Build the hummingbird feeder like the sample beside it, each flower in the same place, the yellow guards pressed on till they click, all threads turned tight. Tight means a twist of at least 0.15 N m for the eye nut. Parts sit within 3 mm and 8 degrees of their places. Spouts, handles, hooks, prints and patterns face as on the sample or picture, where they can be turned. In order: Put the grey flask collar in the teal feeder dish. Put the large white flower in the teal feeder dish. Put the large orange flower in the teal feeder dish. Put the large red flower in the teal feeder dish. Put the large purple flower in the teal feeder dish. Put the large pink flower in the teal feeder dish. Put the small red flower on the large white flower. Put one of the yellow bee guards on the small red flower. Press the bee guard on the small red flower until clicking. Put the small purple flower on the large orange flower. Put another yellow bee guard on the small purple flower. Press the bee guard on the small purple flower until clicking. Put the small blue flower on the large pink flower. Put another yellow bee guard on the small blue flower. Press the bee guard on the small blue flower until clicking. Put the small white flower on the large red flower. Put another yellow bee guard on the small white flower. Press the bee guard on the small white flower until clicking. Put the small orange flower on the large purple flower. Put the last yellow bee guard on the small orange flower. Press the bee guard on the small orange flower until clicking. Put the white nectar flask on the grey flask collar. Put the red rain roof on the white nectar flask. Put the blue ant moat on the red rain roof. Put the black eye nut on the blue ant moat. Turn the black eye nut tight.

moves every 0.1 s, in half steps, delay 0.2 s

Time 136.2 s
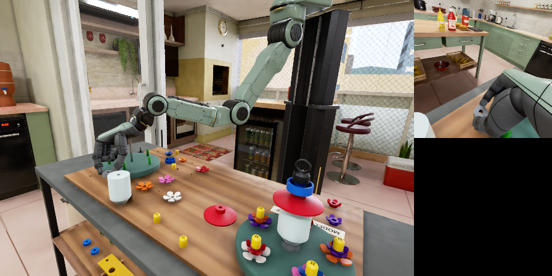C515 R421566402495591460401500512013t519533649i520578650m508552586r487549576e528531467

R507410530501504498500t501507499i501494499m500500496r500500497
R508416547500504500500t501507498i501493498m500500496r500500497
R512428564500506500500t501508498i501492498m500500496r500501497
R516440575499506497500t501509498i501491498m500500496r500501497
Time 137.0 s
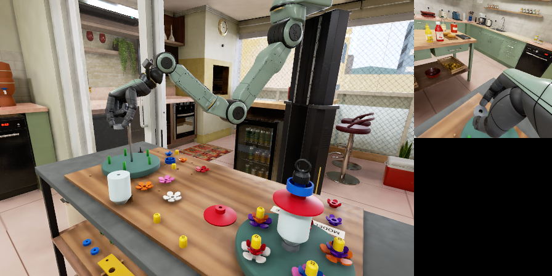C515 R426533427491591460402500520013t520534648i521578650m508553577r487550569e526532474

R509486545
R504494531
R503498517500502500500t501508498i501493498r500501499
R501500507t501505499i501496499m500500501r500501500
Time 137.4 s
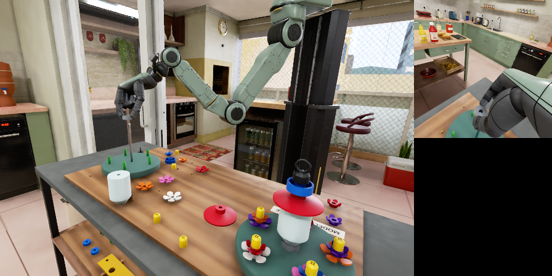C515 R428530435492591460402500521013t520534648i521578650m508554576r486551568e526533478

Rt500503499i500497499m500500502r500500502
Rm500500503
Ri500496499m500499503r500499503
Rt501504499m500499503
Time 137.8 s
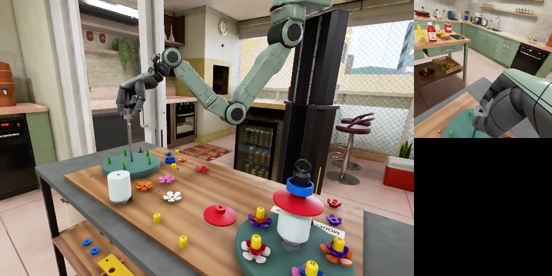C515 R428530436491591460402500522014t520533648i520579650m508554578r486551569e527533479

R500502500
R500514500
R501526498
R501522498
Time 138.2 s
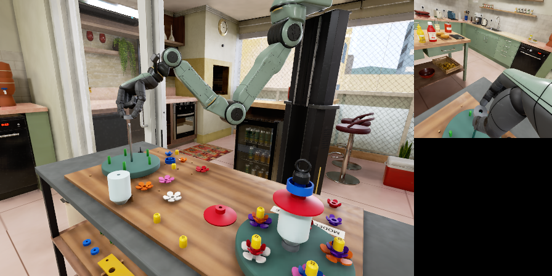C515 R428531436491591460402500522013t520534648i520579650m508552580r486550571e527534479

R498512499502500501500
R500504500
R503502499
R504500502
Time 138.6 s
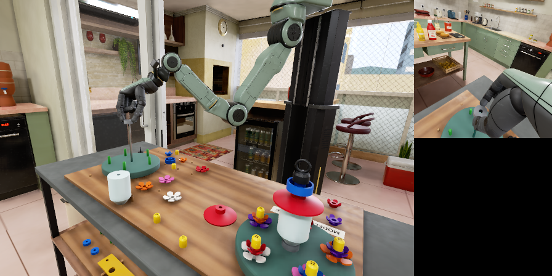C515 R428535436491591461402500522013t520534648i520579650m508552580r486550571e529535479

R503500504
hold
R499502502
R497502501
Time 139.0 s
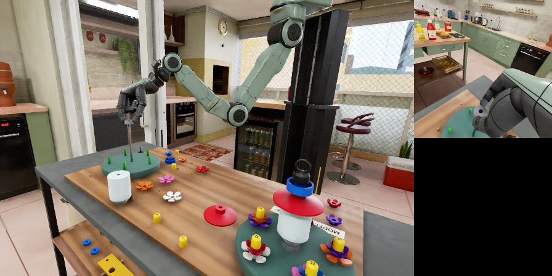C515 R428535436491591461402500522013t520534648i520579650m508552580r486550571e529535479

R496502498
R496508498
R499514497
R504512497
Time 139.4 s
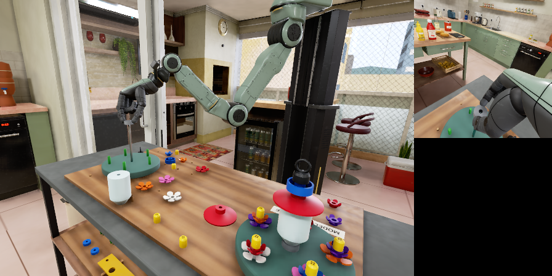C515 R427536436491591461402500522013t520534648i520579650m508552580r486550571e529535479

hold
R502502501
R503502504
hold
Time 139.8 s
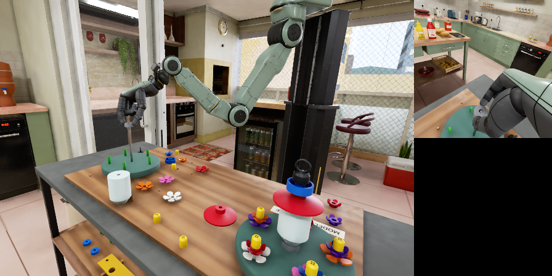C515 R428538436491591461402500522013t520534648i520579650m508552580r486550571e530536479

R499502502t499503499r500499501
R496502500
hold
R498504499t500504500
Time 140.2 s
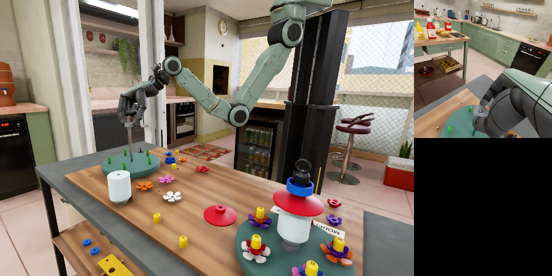C515 R428538436491591461402500522013t519533648i520578650m508552580r486550572e530536480

R503506499
R503506499
hold
hold
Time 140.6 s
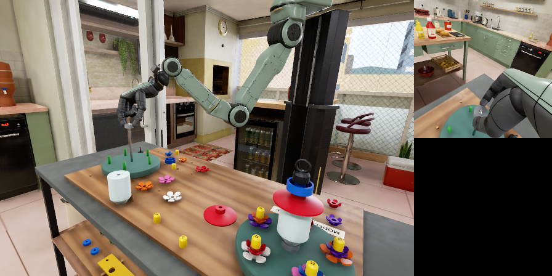C515 R428539436491591461402500522013t519533649i520578650m508552580r486550572e531536480

hold
R500530500
R500562500
R502574501
R502574501
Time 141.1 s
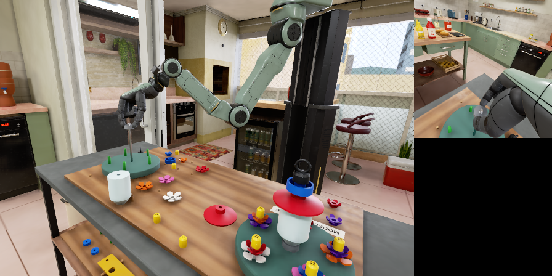C515 R428544436491592461402500522013t519533649i520578650m508552580r486550572e534538481

R500574500
R500574500
R502572501500500500500t501506499i501494499r500501499
R502566501i501493499m500501499r500501498
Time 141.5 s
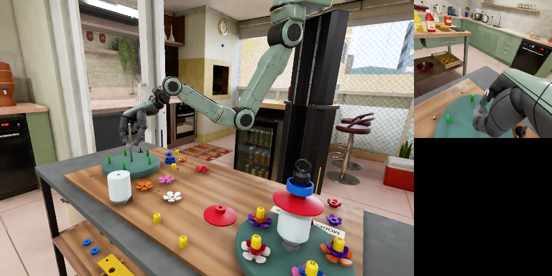C515 R428560436491592461402500522013t519533649i520578650m508552580r486550572e539541483

R500544500t501508498i501492498m500501498r500501497
R500518500t501506498i501493498m500501497r500501497
R500502500t501503499i501496499m500500499r500500499
Rt501504499m500500501r500500501
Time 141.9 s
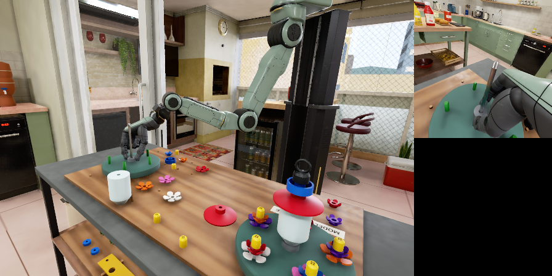C515 R428572436492592461402500521013t519534649i521578650m508553579r486551569e542542484

R500500500m500500502r500499502
Ri500497499m500500502r500499502
Rt500503499r500500501
Rt500501500i500499500m500500499r500501500
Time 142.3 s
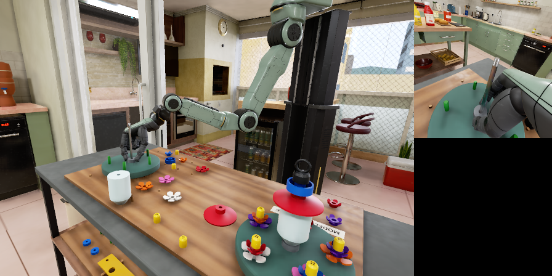C515 R428572436491592461402500522014t520533648i521578650m508553579r486550570e542542484

Rt500499500i501500500r500501499
R500498500i500501500
Rt500499500
Rt500499500i499501500
